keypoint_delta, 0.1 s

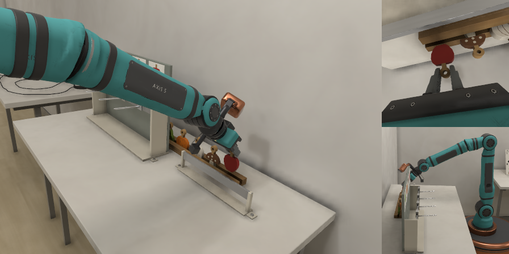R 162 398 803, 53 72 45, -65 0 76, 22. Camera 1271, 3 38 93, 100 -7 0

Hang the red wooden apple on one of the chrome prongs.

R481455497485501517513501483
